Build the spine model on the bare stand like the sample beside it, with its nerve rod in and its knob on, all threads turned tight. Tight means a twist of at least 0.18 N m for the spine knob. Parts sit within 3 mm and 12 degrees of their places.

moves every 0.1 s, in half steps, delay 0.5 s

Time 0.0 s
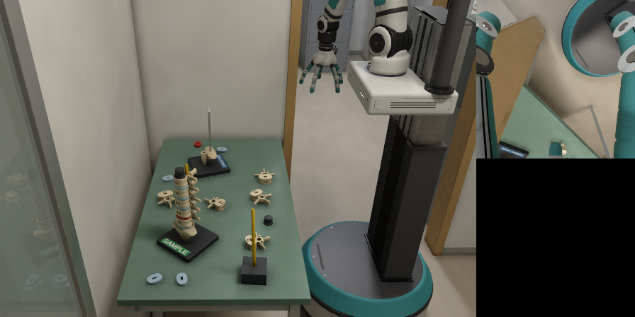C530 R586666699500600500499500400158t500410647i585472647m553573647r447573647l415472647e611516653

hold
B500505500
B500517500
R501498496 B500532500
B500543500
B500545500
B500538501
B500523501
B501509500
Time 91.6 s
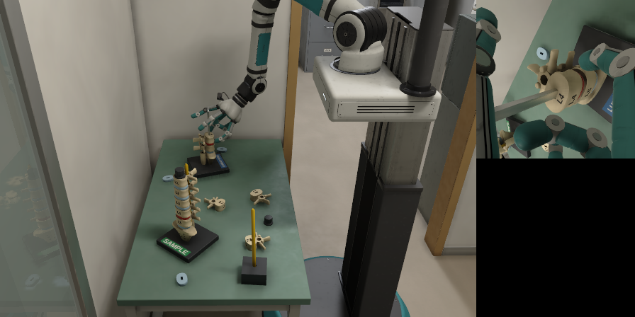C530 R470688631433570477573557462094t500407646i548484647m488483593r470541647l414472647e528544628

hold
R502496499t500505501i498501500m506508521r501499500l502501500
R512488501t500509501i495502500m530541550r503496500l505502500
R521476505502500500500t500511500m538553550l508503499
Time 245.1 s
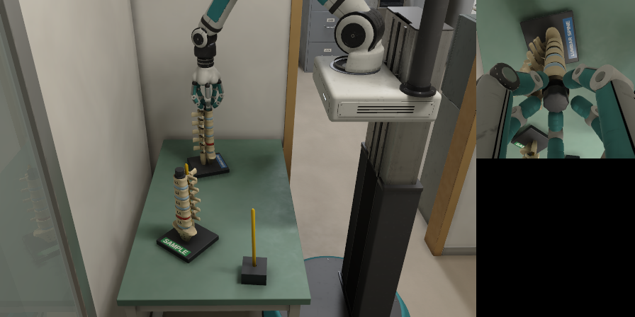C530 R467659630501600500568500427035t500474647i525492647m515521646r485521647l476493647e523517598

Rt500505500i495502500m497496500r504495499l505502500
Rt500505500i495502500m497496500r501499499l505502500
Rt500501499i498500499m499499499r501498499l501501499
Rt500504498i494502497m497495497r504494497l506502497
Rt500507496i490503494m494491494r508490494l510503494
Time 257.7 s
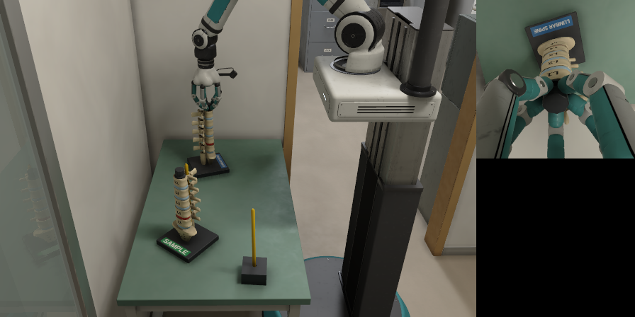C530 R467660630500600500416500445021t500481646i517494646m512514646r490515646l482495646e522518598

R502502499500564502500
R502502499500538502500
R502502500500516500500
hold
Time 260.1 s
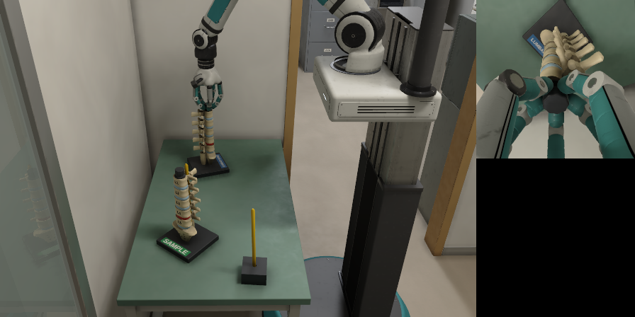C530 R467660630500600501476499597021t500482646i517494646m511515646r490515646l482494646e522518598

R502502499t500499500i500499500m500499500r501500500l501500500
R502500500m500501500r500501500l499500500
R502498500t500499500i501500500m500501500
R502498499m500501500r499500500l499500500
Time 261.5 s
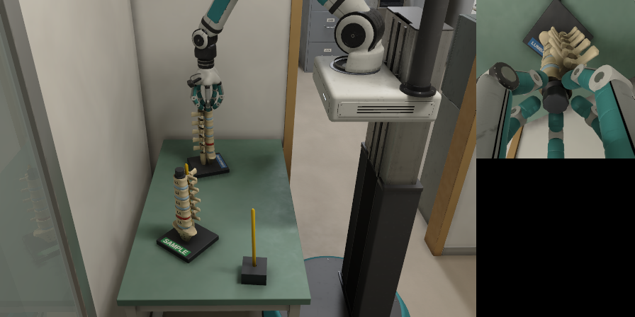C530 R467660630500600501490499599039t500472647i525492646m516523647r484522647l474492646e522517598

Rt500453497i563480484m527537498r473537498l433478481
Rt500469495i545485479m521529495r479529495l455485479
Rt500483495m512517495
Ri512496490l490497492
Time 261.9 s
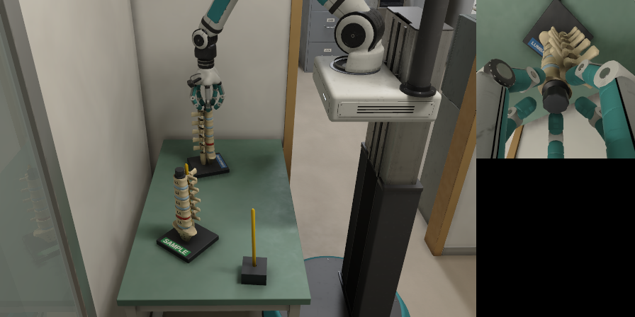C530 R467660630500600501490499599048t500468647i531490647m519526647r482526647l469490648e522517598

hold
Rt500499500
R502494500t500508501m499499500r501499500
R502482500t500512501i501500500m497496500r503496500
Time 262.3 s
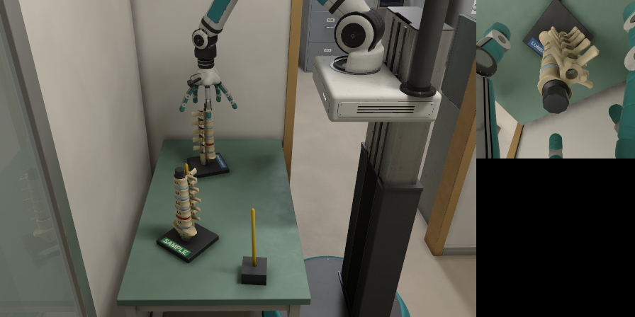C530 R467660630500600501490499599147t500416648i601467639m548565650r453565649l397466637e522517598

R502466499500500502500t500512500m495493500r505493500
R499452496503500505500t500509499m494491499r506492499
R496446491506500510500t500506499m494491499r506492499
R492448483508498517500t500505500m494491500r506492500
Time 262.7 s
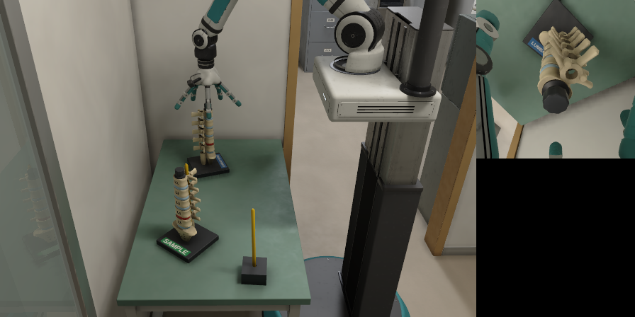C530 R467660630500600501490499599158t500409646i612464630m553573647r447573647l387463629e522517598

R488452474513496522500t500505500m494492500r506492500
R486452459515494529500t500505500m493491500r506491500
R483450444514490533500t500506500m493491500r506491500
R483450423514486535500t500507500m493490500r506491500
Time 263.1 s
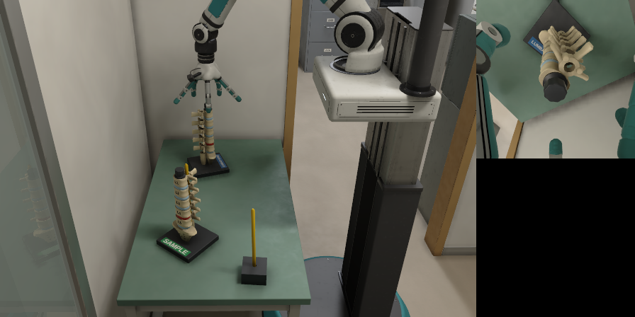C530 R467653630498600501490498599144t500422647i613463629m548566647r453566647l387463629e526513596

R484452403512482534500t500507500m493490500r507491500
R487458389509478531500t500508500m493490500r507491500
R493466385508476527500t500508500m493490500r507490500
R499472384505474522500t500508500m493490500r507490500
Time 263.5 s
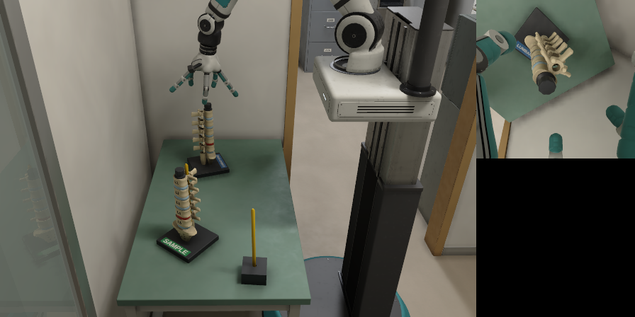C530 R463643624482598510488488599123t500429647i613463629m540555646r460556647l387463629e534503588

R502476379501474519500t500508500m493491500r507490500
R507480376500474516500t500509500m493491500r507490500
R511484377499472512500t500510500m493491500r507490500
R514486380500470508500t500511500m494492500r507491500
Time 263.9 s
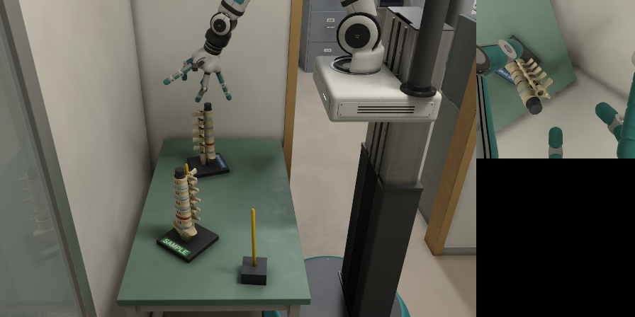C530 R459632604457589515480475595100t500437647i613463629m532544646r467545647l387463629e544495576

R518488381499470506500t500511500m497496500r503495500
R524492382499470504500t500511500m497497500r503496500
R528496381500470502500t500511500
R530498382498468500500t500504499m497496499r503496499
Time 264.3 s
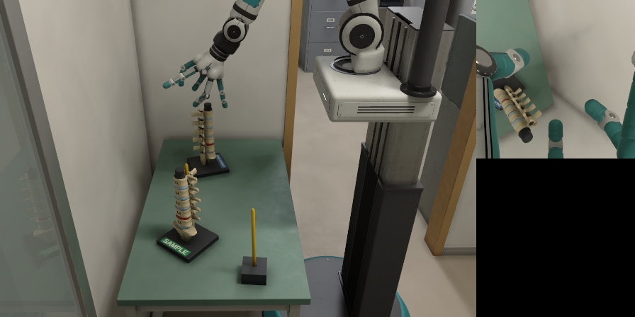C530 R458627579442581507467468589075t500447647i613463629m524533647r475534647l387463629e551491567

R536504385499468496500t500513495i497501502m492489495r508489495l503501502
R541508387502468492500t500502500i499500500m500499500r500500499l501500500
R545514388503470488500t500505499m499498499r502498499l501500500
R549520391504470483500t500497502i502499498m504505502r496506502l498499498
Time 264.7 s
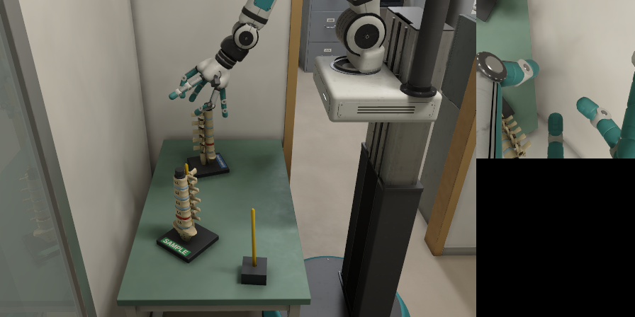C530 R462624552438578495450465579054t500461647i613463629m519526647r481526647l387463629e555489561

R554526394507470479500t500499501
R559534399512472476500
R566542405518474471500m501502501
R570546413521478468500
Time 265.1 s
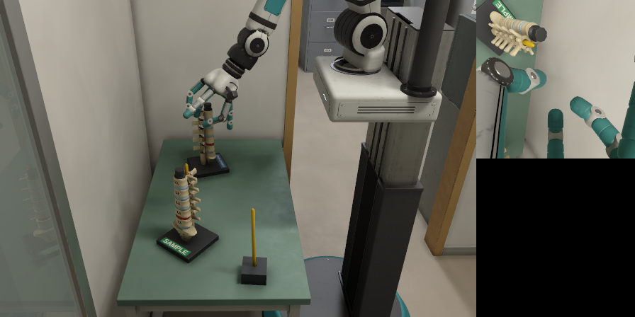C530 R469625526442579481432466565034t500472644i610464631m514519644r486519644l389464631e557489556

R569546423523480469500
R565544440522482471500
R559542455522486472500
R550538467519490476500
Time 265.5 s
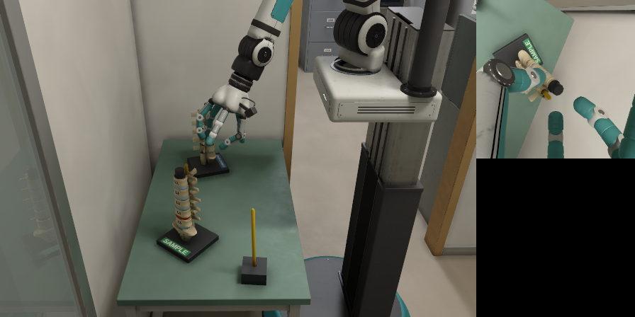C530 R480631504459588476416473547044t500470646i613463629m517524646r482524646l387463629e555491548

R541538476515492481500
R533538486512494486500
R523534491509496490500
R513520497
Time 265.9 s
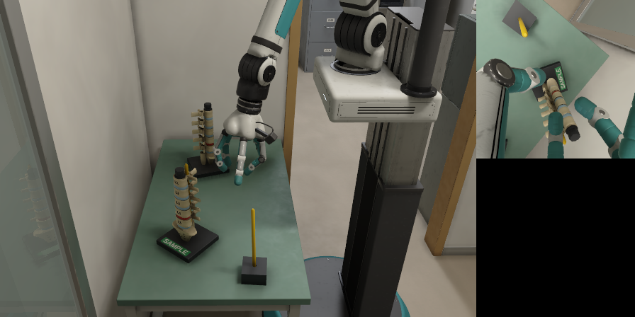C530 R495641487482598487405487530045t500470646i613463629m518525646r482525646l387463629e550496535

R504506501500498498500
hold
hold
hold
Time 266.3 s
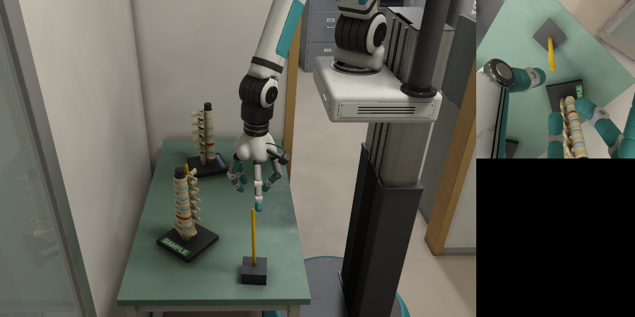C530 R505650481497600499403498523045t500470646i613463629m518525647r482525646l387463629e545503525

hold
hold
R503496505
hold
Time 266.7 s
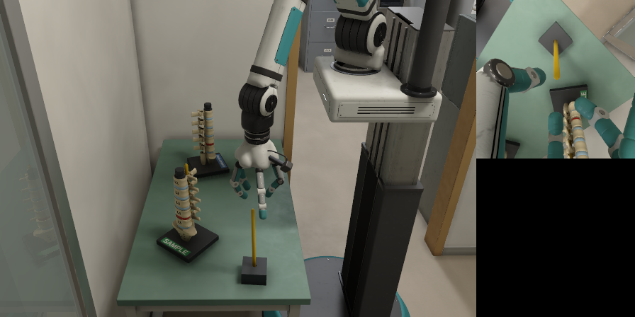C530 R506653481500600501402500521045t500470646i613463629m518525647r482525646l387463629e544505522

R501498502
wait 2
R499506504498500500500t500503500m498497500r502498500
R497516505497500497500t500504500m497496500r502497500
R497528505495500495500t500504500
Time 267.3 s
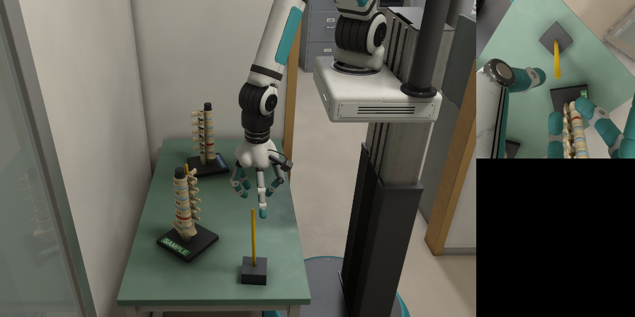C530 R506653481500600501402500522045t500470646i613463629m518525647r482525646l387463629e544505523

R494540507495500495500t500504500m497496500r502497500
R494542507495500495500t500504500m497496500r502497500
R497540503t500504500r502497500
R500536502497500497500m499498500r502497500
R503530503t500502499i499500501m499498499r501498499l501500501
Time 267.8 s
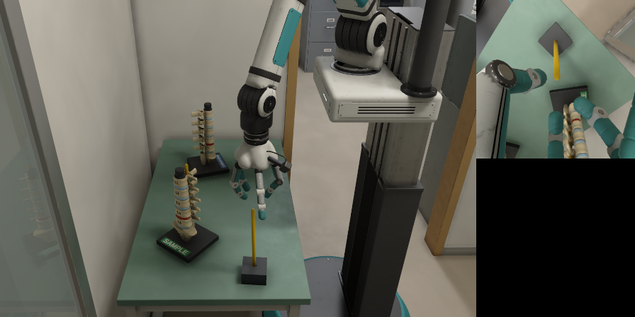C530 R506655481501600500402501522041t500472646i613463629m516523647r483524646l387463629e542506522

R503520503t500506497i497501503m496494497r503495498l503501503
R501514502t500500501i501500500m500499500r501499500l499500500
R501510502t500502499i500500501m499498499r501498499l500500501
R501506502t500505498i495502504m497496498r503496498l505502504
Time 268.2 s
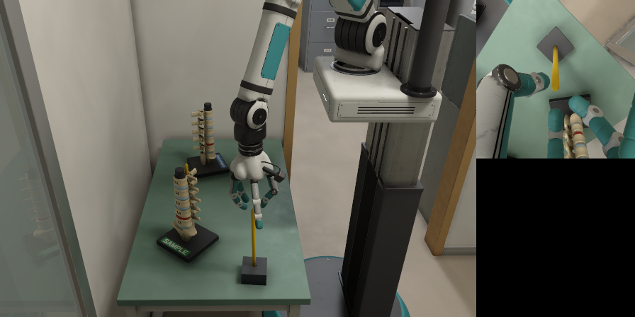C530 R504664482505600497402505522032t500477646i613463629m513519647r485520646l387463629e536512519

Rt500498501i500500499m501502501r500501501l500500499
hold
Rm503504502
Rr499501501
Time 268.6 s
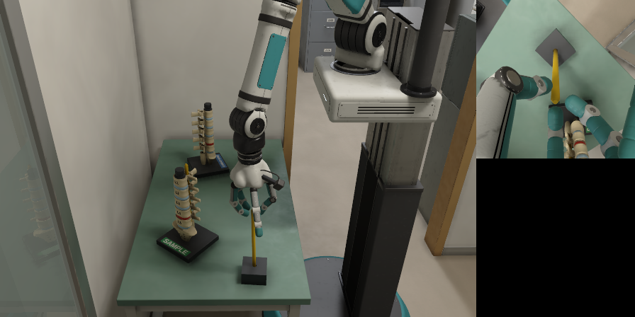C530 R504669482506600496403507521023t500481645i611464630m511515645r488517645l389464630e534516517

Rt500501500
Rt500504500m498497500r501497500
Rt500505500m497496500r503496500
Rt500505500
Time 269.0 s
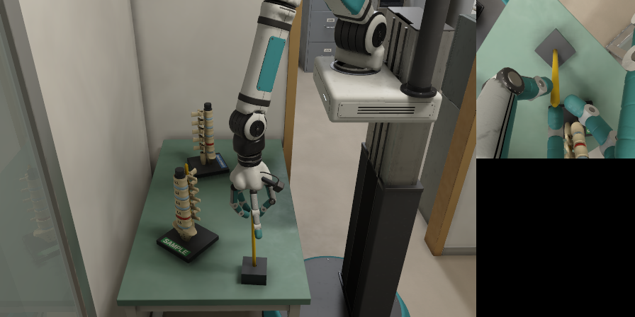C530 R504670482506600496403507521024t500480646i607465634m511515646r488517646l392465634e533516517

Rt500505500m497496500r503496500
Rt500505500m497496500r503496500
Rt500505500m497496500r503496500
Rt500505500m497496500r503496500
Rt500505500m497496500r503496500
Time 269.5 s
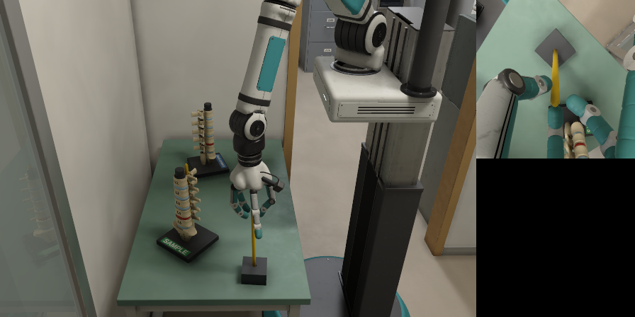C530 R504670482506600496403507521023t500481647i608465633m511516647r488516647l392465633e533516517

Rt500502500m497495500r503495500
Rt500504498i504499496m498497498r502497498l496499496
Rt500509494i502500498m495494495r505494495l498500498
Rt500514491i499501501m493491492r507492492l501501501
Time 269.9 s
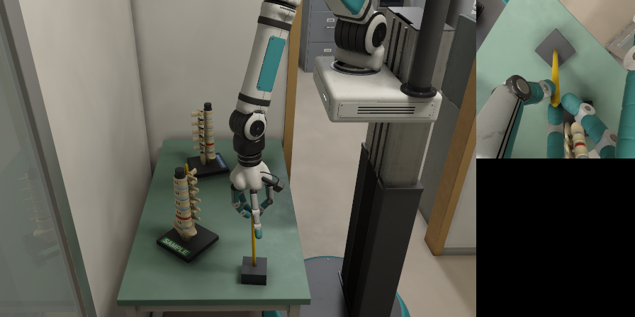C530 R504670482506600496403507521011t500487647i608465633m508511647r492512647l392465633e533516517

R502500500t500514491i496501503r507491492l504501503
Ri495501503l505501504
Rt500512492i496501503m493491493l504501503
Rr507491494
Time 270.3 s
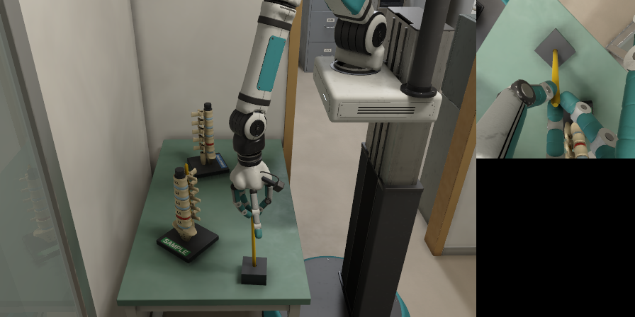C530 R504670482506600496403506521007t500489648i608465633m507509648r493509648l392465633e533516517

Ri501500500l501500501
R501488502t500518488m490486489r510486490
R501470502t500521485m488484487r512484487
R501452502i499500500
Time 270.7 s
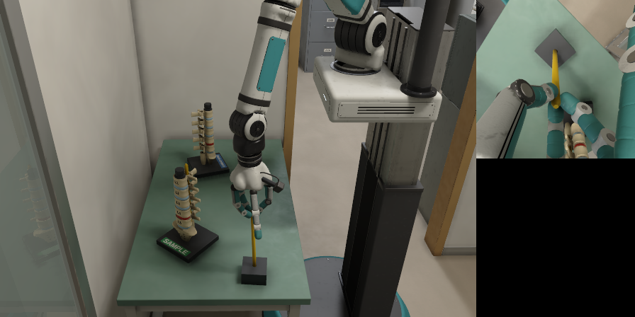C530 R504671482506600496403507521005t500491646i602467639m507509647r493509646l398467638e533517516

R501440502t500521485i498500501m488484487r512484487
R498428510501496502500i497501502
R493416519503492505500i496501502l499500500
R482412539505486505500
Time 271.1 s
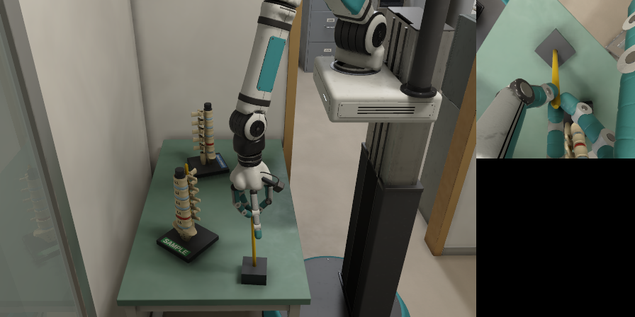C530 R504670482506600496403507521005t500491646i599468640m506509646r494509646l399467639e533516517

R470416562506480508500
R460422583504484507500i497501501l501500501
R457430596i496501502l503501502
R453438602502506500500
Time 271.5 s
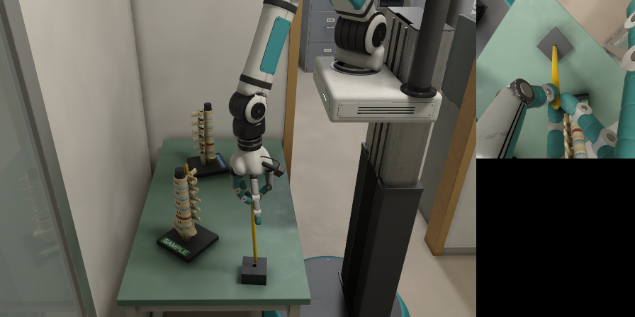C530 R504657482505600496402506520004t500491646i598468641m506509646r494509646l401468641e539508522

R449442602502514500500i497501502l501500500
R443448603502518500500
R439452602502520499500l501500500
R437454601502522499500l503501502
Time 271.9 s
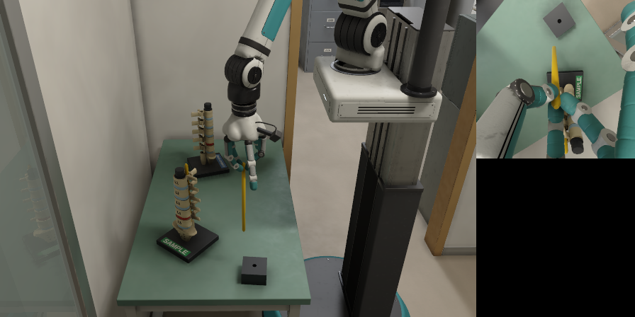C530 R497639494500600499400500509004t500491646i594469643m506509646r494509646l401468640e547497536

R436456603502524500500i500500499l504502502
R438460606502524500500
R441462609502524500500
R447462610500524500500m488483486l503501501
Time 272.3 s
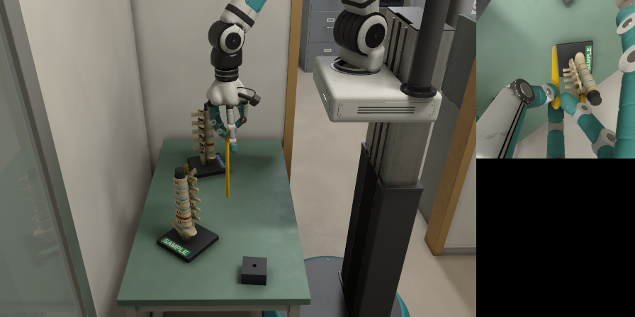C530 R486627516500600499401500517004t500491646i590470645m506509646r494509646l403468642e551492549

R452462614500524502500i500501500l504501502
R459464618501524502500
R465466619502524500500
R474468619502524500500
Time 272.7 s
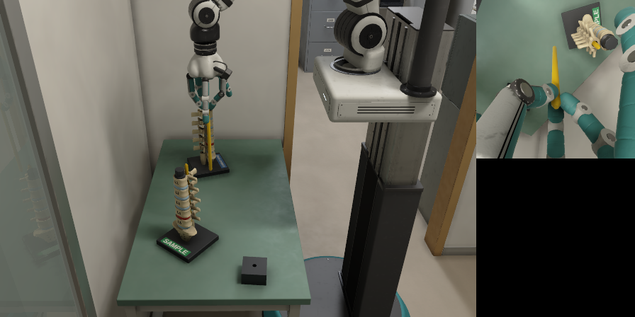C530 R474618536500600500405500531004t500491646i589471645m506509646r494509646l406470643e550491557

R479468621502522500500
R487470625502522500500
R493472624502524500500
R500474620500522500500
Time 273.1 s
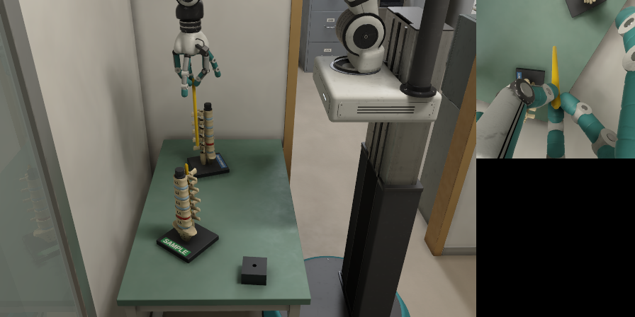C530 R461609563500600499413500550004t500491646i590471645m506508646r494509646l410471645e548492564

R506478613500520500500
R510486600502518500500
R513492586502516500500
R513502569502514500500
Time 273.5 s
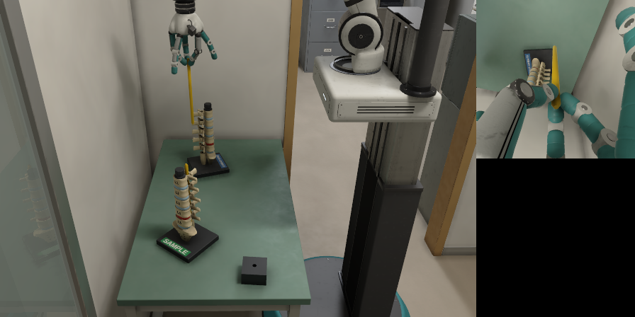C530 R456603590500600500423500564004t500491646i590471645m506508646r494509646l411471646e545493571

R511512552502510500500
R509514531
R505506512500502500500
hold
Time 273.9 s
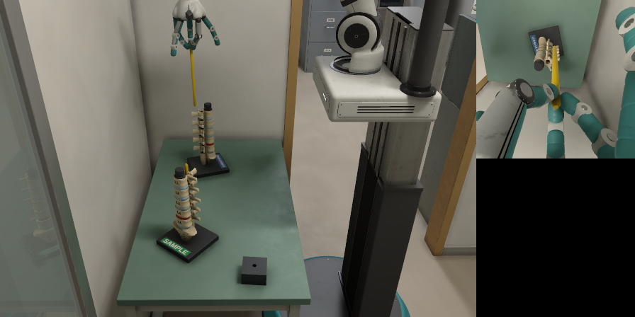C530 R457598614500600499434500575004t500491646i590471645m506508646r494509646l411471646e544495579

R502498499502500500500
hold
hold
hold
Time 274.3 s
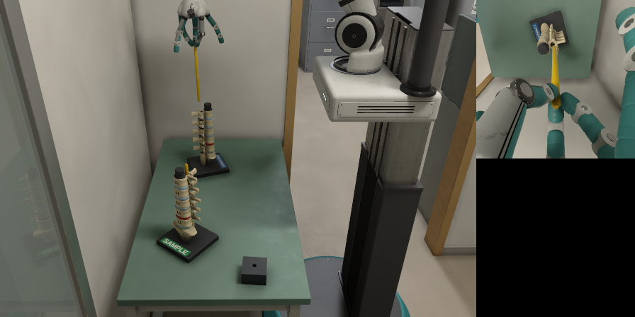C530 R459600626500600500440500580004t500491646i590471645m506508646r494509646l411471646e542497584

hold
R504498499
hold
hold
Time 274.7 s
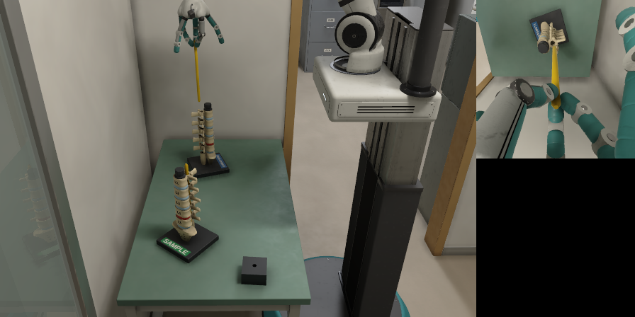C530 R459600627500600500440499580004t500491646i590471645m506508646r494509646l411471646e542497584

hold
R504502501
R508508502498500501500t500520486m487484486r511483487
R510512502
R509514504498500501500
R510518502498500501500
R508520502
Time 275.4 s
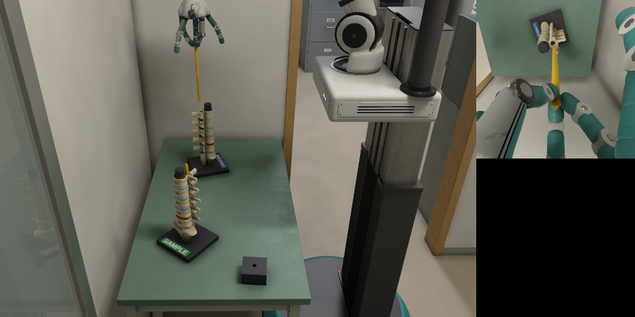C530 R459600626500600501440499580004t500491646i590471645m506508646r494509646l411471646e542497584

R506520501
R504520501
R502520500
R502518500
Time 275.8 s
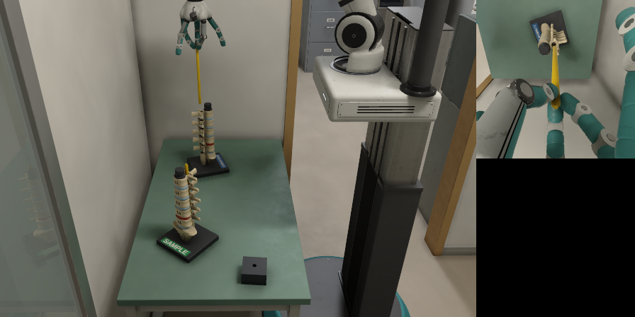C530 R460603627499600499440500580004t500491646i590471645m506509646r493509646l411471646e542497584

R502514499500500502500
R502510499
R504506501
R502504500
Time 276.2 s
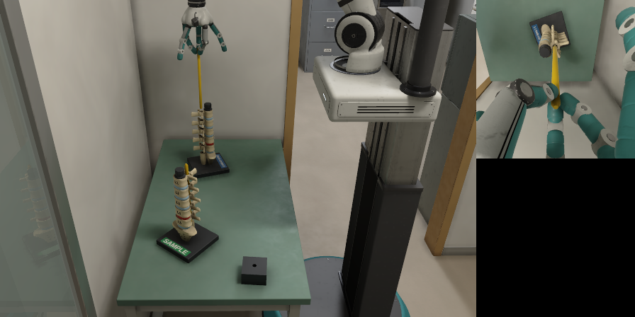C530 R461608627499600498440501580004t500491646i590471645m506509646r493509646l411471646e541498585

hold
hold
hold
hold
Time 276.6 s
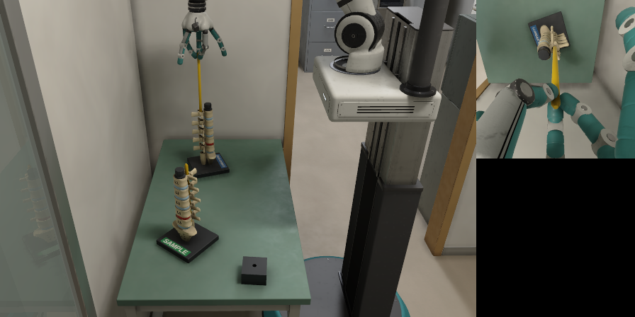C530 R461612627498600498440500580004t500491646i590471645m506509646r493509646l411471646e540499586

hold
hold
hold
hold
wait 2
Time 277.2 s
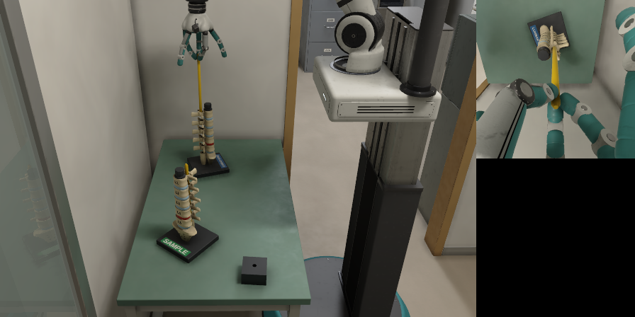C530 R461612627498600498440500580004t500491646i590471645m506509646r493509646l411471646e540499586

Rr513484487
hold
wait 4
R504508501t500519487m489484487r512484487
R504518499t500517489m490486489r511486489
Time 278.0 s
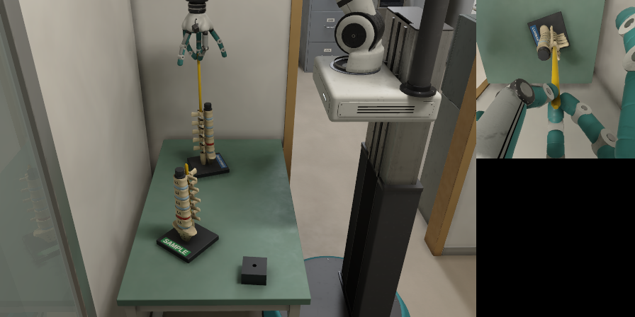C530 R461612627498600498440500580004t500491646i590471645m506509646r494509646l411471646e540499586

R504528499500500498500t500516490m490487490r510487490
R502534500t500515490r509487490
R502542500t500515491m491488491r509488491
R502546499t500514491
R502546499m491489491
R502548499m491489492r508489492
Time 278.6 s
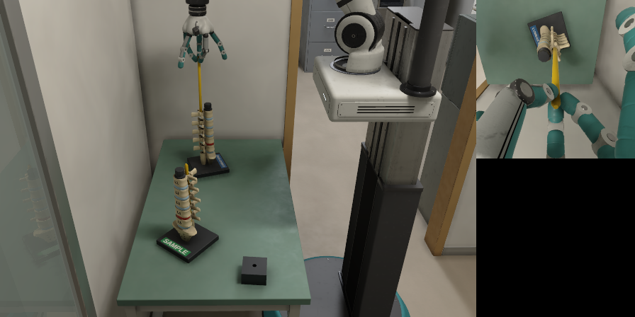C530 R461615627498600498440501580004t500491646i590471645m506508646r494509646l411471646e539499587

R504548499t500514492
R504548501m492489492
R502546500
R502546499
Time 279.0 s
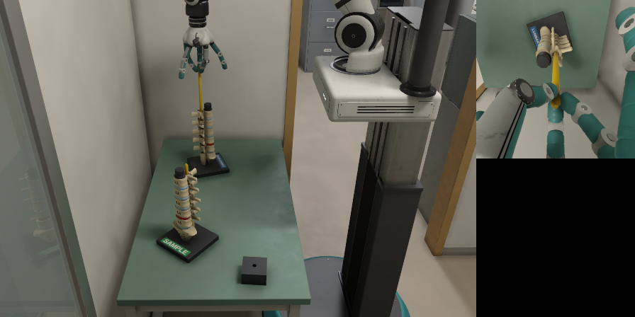C530 R461625627499600498440501580005t500490646i590471645m506508646r494509646l411471646e535502589

R502546499
R502546499
R502546500
R502546500
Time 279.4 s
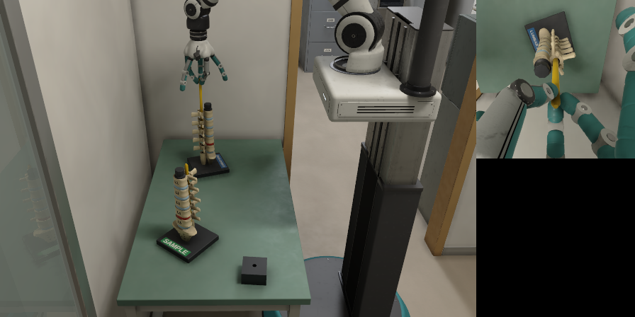C530 R461635627499600498440501580005t500490646i590471645m506509646r494509646l411471646e531507591

R502542499
R502536499
R502528500
R502524500
